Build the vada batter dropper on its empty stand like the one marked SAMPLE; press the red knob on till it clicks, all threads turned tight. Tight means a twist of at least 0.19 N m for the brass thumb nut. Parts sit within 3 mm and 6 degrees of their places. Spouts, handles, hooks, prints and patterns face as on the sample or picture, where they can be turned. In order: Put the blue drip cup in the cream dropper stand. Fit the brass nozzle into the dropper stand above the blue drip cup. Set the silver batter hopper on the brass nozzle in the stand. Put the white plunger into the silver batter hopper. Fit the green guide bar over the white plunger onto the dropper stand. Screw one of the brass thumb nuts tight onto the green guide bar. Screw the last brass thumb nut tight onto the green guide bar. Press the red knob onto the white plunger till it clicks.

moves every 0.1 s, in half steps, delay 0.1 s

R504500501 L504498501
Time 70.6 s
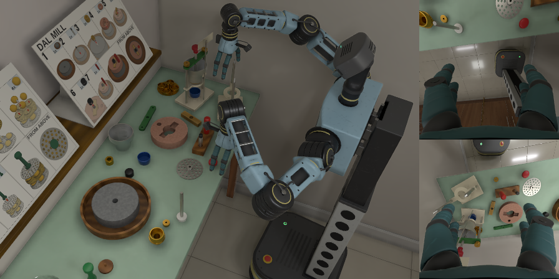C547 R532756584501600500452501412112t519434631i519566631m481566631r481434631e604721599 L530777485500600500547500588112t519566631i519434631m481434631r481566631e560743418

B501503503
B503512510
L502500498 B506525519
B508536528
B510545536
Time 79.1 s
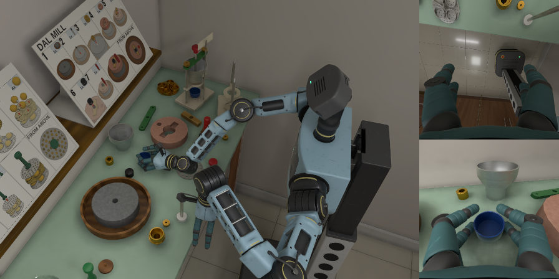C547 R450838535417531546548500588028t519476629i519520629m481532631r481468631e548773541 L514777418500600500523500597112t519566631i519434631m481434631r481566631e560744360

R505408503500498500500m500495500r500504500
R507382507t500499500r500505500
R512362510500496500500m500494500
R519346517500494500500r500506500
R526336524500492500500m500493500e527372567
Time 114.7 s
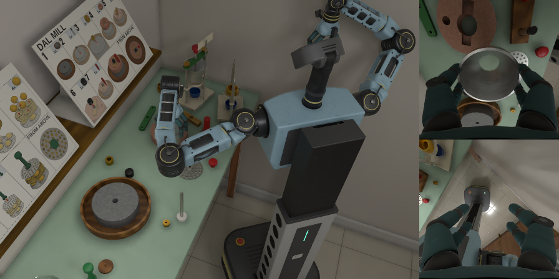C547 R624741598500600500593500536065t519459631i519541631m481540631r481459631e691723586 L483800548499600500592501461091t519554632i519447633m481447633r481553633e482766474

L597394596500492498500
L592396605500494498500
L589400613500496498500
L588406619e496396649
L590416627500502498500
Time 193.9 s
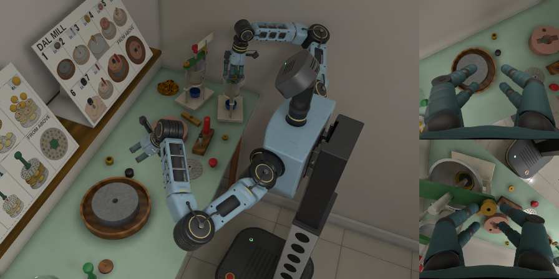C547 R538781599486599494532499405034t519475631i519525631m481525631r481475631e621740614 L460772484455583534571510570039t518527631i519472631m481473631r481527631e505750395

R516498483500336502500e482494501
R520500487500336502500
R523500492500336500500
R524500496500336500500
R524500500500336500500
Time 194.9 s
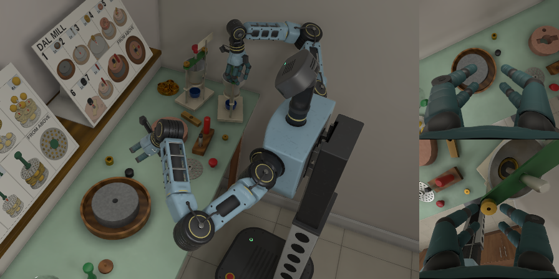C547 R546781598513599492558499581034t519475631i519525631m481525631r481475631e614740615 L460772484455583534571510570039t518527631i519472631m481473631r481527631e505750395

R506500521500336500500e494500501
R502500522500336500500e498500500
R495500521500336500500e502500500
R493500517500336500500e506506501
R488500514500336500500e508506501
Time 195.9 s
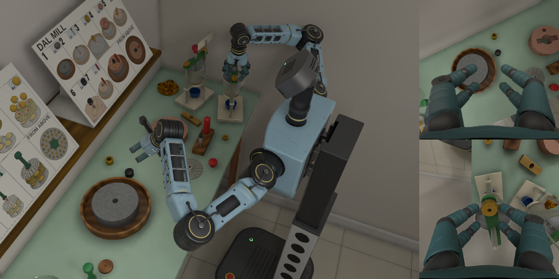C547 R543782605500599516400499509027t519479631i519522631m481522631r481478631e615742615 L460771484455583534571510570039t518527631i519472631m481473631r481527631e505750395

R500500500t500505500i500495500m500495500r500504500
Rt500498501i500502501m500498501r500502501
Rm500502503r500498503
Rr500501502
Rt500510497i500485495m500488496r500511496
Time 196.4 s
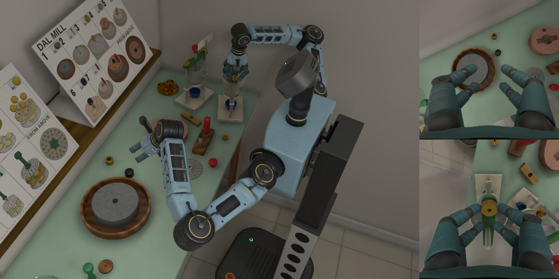C547 R542782605499599515400499501027t519479631i519522631m481514631r481485631e616743615 L460772483455583534571510570039t518527631i519472631m481473631r481527631e505750395

Rt500524490i500466483m500471483r500529484
Rt500533481i500454467m500460467r500540468
Rt500532481i500454466m500467471r500534472
R504498497500510500500t500532482i500454466m500467473
R508498497500538500500m500468473
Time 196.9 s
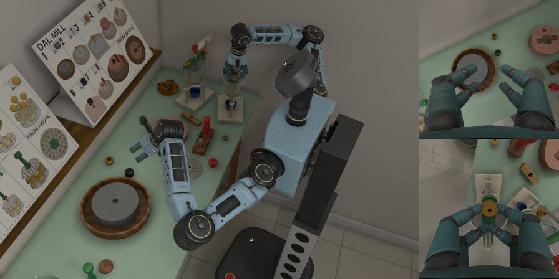C547 R543782605499599515400499502020t519483630i519519630m481504626r481494627e616743615 L460771484455583534571510570039t518527631i519472631m481473631r481527631e505750395

R512498496500572500500
R515498493500610500500e486486498
R518498489500638500500e481484497
R518498485500654500500e483484497
R515498481500660500500e486490498
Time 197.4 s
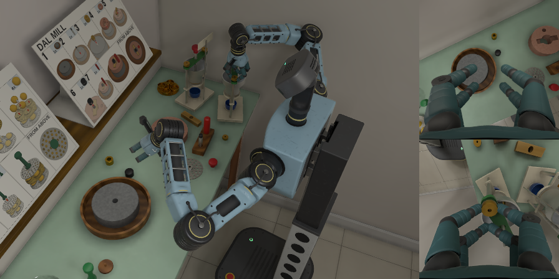C547 R545782604509599512424499565020t519483630i519519630m481504626r481494627e614741615 L460772484455583534571510570039t518527631i519472631m481473631r481527631e505750395

R511498480500664500500e486492498
R507498479498664498500e492494499
R502498477498664500500e498494498
R498498478498664500500
R494498479500664500500
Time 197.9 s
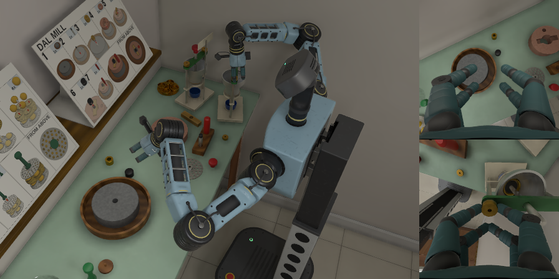C547 R546782599515599497523499597020t519483630i519519630m481504626r481494627e613740615 L460772484455583534571510570039t518527631i519472631m481473631r481527631e505750395

R489498482500666498500
R485498484500666498500
R484498488498666500500e518502499
R483498493498664500500e522500498
R481498497498664500500e524500498
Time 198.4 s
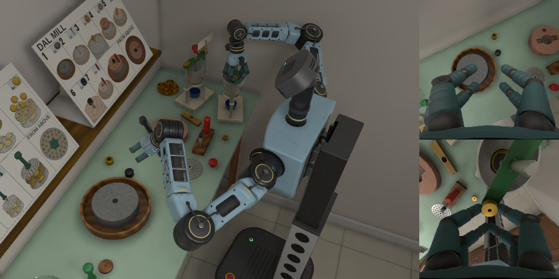C547 R543782596505599485597499523020t519483630i519519630m481504626r481494627e615740615 L460772484455583534571510570039t518527631i519472631m481473631r481527631e505750395

R482498503500664500500e522502498
R483498507500664500500e522504498
R485498510500664500500e522504498
R488498514500664500500e518498497
R493498517500664502500
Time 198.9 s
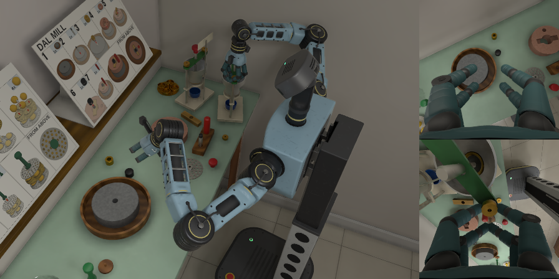C547 R539782598491599488573499431020t519483630i519519630m481504626r481494627e619741614 L460772484455583534571510570039t518527631i519472631m481473631r481527631e505750395

R497498519500666502500
R501498520500666500500
R505498519500664500500
R509498519500664500500e491484497
R513498516500656500500i500453465e489478496
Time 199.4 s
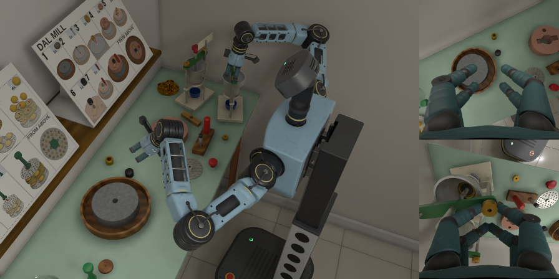C547 R538782602485599503472499404020t519483630i519519630m481504626r481494627e621740614 L460772484455583534571510570039t518527631i519472631m481473631r481527631e505750395

R514498512500636500500
R513498508500606500500t500520491i500468483m500479486r500522486
R509496503500566500500t500504499i500494498m500496498r500504498
Rt500498500i500502500m500502500r500498500
Rt500497500i500504500m500503500r500496500
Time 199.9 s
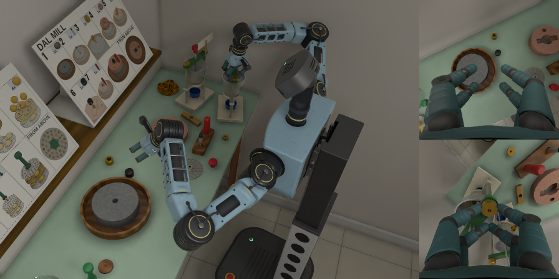C547 R540782604492599513412499452023t519481630i519520631m481505627r481493627e619737613 L460772484455583534571510570039t518527631i519472631m481473631r481527631e505750395

Rt500494500i500506500m500510501r500490501
Rt500493500i500507500m500514503r500487502
Ri500503500m500515503r500487503
Rt500499501m500512503r500490503
Ri500499500
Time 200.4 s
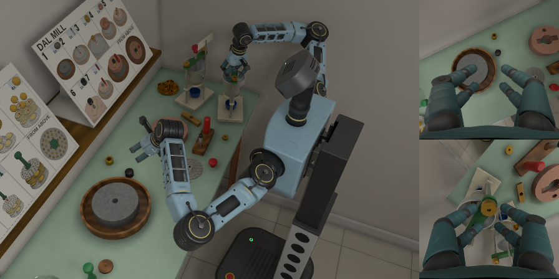C547 R540782604492599513412499453037t519474630i519526631m481520630r481479630e619737613 L460772484455583534571510570039t518527631i519472631m481473631r481527631e505750395

R502500500500490500500r500496501
R499498496500462500500
R495498493500428500500m500502500
R492496487500390502500
R491498483500362502500
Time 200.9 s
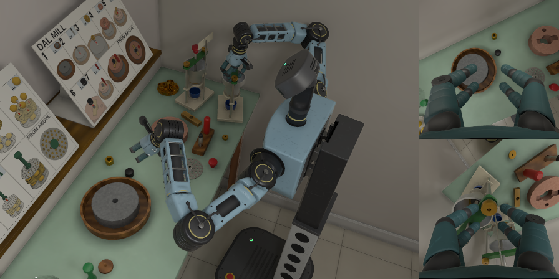C547 R539782603489599510430499429035t519475631i519526631m481525631r481475631e620739614 L460772484455583534571510570039t518527631i519472631m481473631r481527631e505750395

R493496481500346502500e508508501
R496498478502340502500
R500498478502338502500
R506498477500336502500
R511498480500336502500
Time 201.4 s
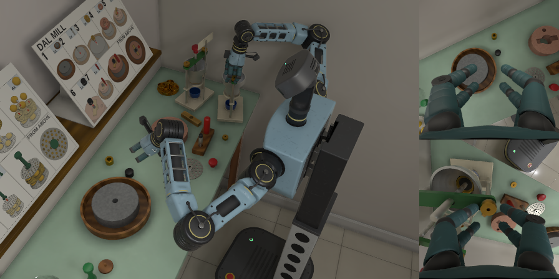C547 R538781599486599495527499404034t519475631i519526631m481525631r481475631e621741614 L460772484455583534571510570039t518527631i519472631m481473631r481527631e505750395

R515500481500336500500
R518500485500336502500e480494501
R520500487500334502500
R523500492500334502500
R524500496500336500500
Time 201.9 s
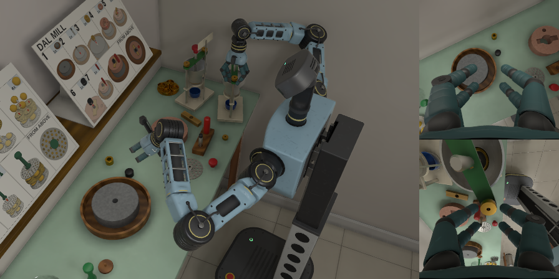C547 R542781596498599485598499481034t519475631i519526631m481525631r481475631e618741615 L460772484455583534571510570039t518527631i519472631m481473631r481527631e505749395

R525498502500336500500e476492500
R523498506500336500500
R520500511500336500500
R517500516500336500500
R513500518500336500500e486498500
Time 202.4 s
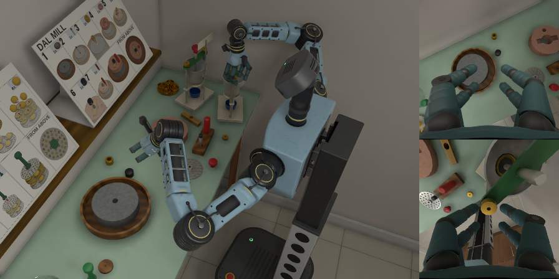C547 R546781598513599491562499579034t519475631i519526631m481525631r481475631e613740615 L460772484455583534571510570039t518527631i519472631m481473631r481527631e505750395

R509500521500334500500e490496500
R506500521500334500500
R501500520500334500500
R495500519500336500500
R491500518500336500500e506506501
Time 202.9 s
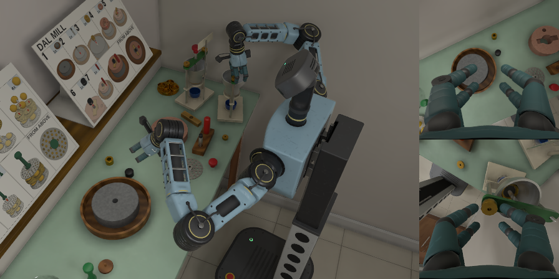C547 R546782602514599507457499590034t519475631i519526631m481525631r481475631e613741615 L460772483455583534571510570039t518527631i519472631m481473631r481527631e505750395

R486500514502336502500e512504500
R484500511502344502500
R487500506502364500500
R488500504500394500500t500510500i500491500m500491500r500509500
R494500501500434500500t500511500i500489500m500489500r500511500
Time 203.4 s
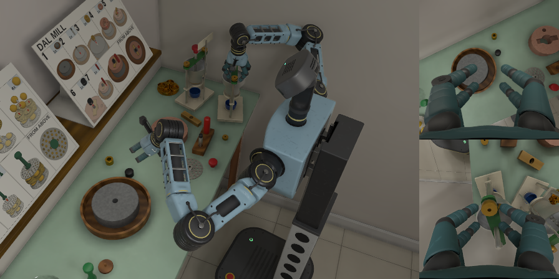C547 R543782605501599515401499515032t519477631i519524631m481524631r481476631e615742615 L460771483455583534571510570039t518527631i519472631m481473631r481527631e505750395

Rt500505500i500489500m500489500
R500500500t500500499i500501500m500496500r500505500
Rt500506498i500494498m500497499r500504499
Rt500520492i500474488m500479490r500522489
Rt500531485i500458475m500464476r500536476
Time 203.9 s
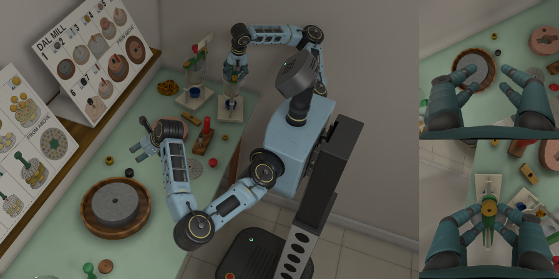C547 R542782605499599515400499500022t519482631i519520631m481512629r481489629e616743615 L460772483455583534571510570039t518527631i519472631m481473631r481527631e505750395

Rt500535479i500452465m500461468r500539468
Rt500532481i500454467m500469475r500531475
R502500500500510500500t500531482i500455469m500471478r500529478
R506498499500538500500t499530483i500456470r500528479
R512498496500574500500
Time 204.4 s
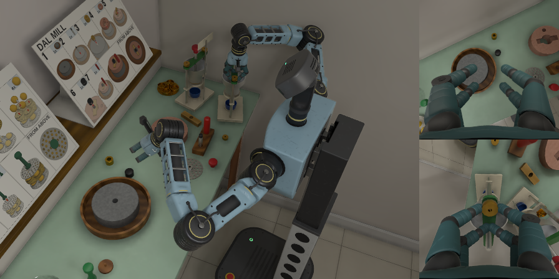C547 R543782605500599515400499505020t519484630i519519631m481505626r481496626e616743615 L460771484455583534571510570039t518527631i519472631m481473631r481527631e505750395

R515498493500612500500m500472479e486488498
R516500489500638500500e479486497
R516498485500654500500e479486497
R515498481500662498500e484490499
R511498480500666498500e488490498
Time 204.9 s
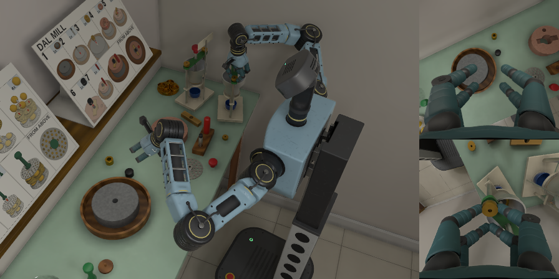C547 R546782603511599510439499579020t518484630i519519631m481505626r481496626e613741615 L460771484455583534571510570039t518527631i519472631m481473631r481527631e505750395

R506498477500666498500e492494499
R502498477500664500500e498494498
R496498478500664500500e502496500
R493498479500664500500t501529484e506498499
R489498482498666500500e512502500
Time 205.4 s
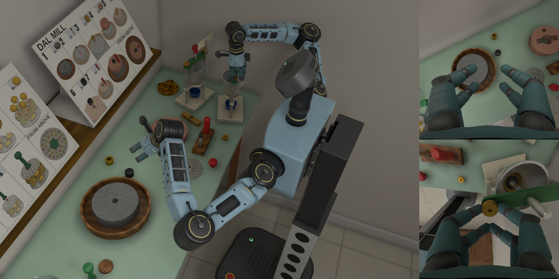C547 R546782598514599495543499590020t518484630i519520631m481505626r481496626e612740615 L460771484455583534571510570039t518527631i519472631m481473631r481527631e505750395

R485498484498666500500e514502500
R482498489498666500500e518502499
R481498493498664500500e518504499
R479498497498664500500e520504499
R480498503500664500500e520504499
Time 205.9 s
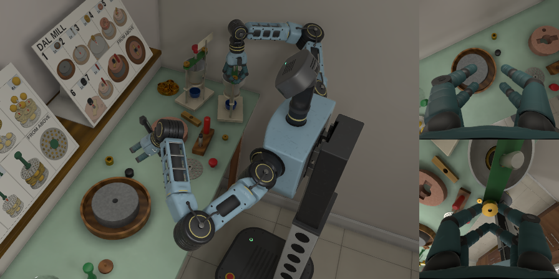C547 R542782596501599485600499502020t519484630i519520631m481505626r481496626e616740615 L460772484455583534571510570039t518527631i519472631m481473631r481527631e505750395

R481498507500664500500e520502499
R484498511498664500500e522504498
R486498514498664500500e518498497
R491498518498664500500
R495498519500664500500
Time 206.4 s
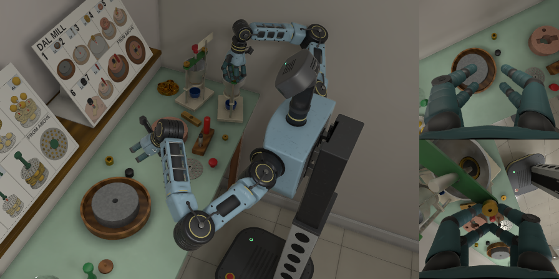C547 R538782599487599492547499412020t519484630i519519631m481505626r481496626e620741614 L460771484455583534571510570039t518527631i519472631m481473631r481527631e505750395

R499498520500664500500
R505498519500664500500
R509498519500664500500e495484497
R513498516500656500500
R514498512500638500500
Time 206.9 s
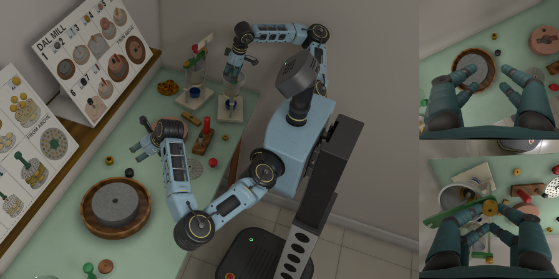C547 R539782603487599508443499418020t519484630i519519631m481505626r481496626e620739614 L460772484455583534571510570039t518527631i519472631m481473631r481527631e505750395

R511498508500606500500t500519492i499470485m500482489r500518489
R509498503500566500500t500503499i500495498m500497498r500503498
R504496501500534500500t500498500i500502500m500502500r500498500
Rt500497500i500504500m500503500r500496500
Rt500493500i500507500m500510502r500489502
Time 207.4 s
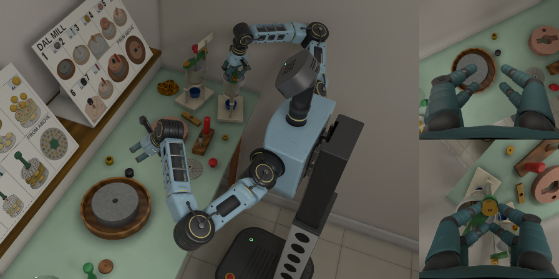C547 R540782605492599513412499453026t519480631i519522631m481508627r481493627e619738614 L460771484455583534571510570039t518527631i519472631m481473631r481527631e505750395

Rt500493500i500507500m500513503r500486503
Ri500502500m500513503r500486503
Rt500499500m500510503r500490503
Rm500507502r500493502
R502500498500490500500
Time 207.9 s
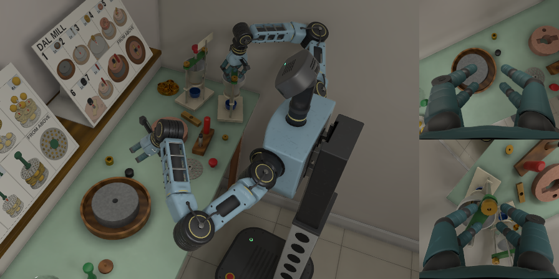C547 R540782605492599513412499453036t519474631i519526631m481522631r481478631e619738614 L460772484455583534571510570039t518527631i519472631m481473631r481527631e505750395

R497498496500464500500
R495498493500430500500
R492496487500392500500m500501500r500499500
R491496483502366502500e508508501
R493498481500350502500e508508501
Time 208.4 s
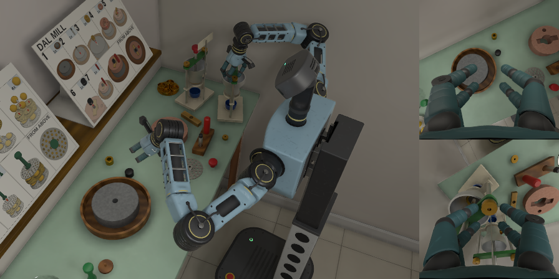C547 R539782603487599508443499418035t519475631i519526631m481525631r481475631e620739614 L460772484455583534571510570039t518527631i519472631m481473631r481527631e505750395

R496498478500344502500e506506501
R500498478500342502500
R505498479500340502500
R509498478500340502500
R513500480500340502500
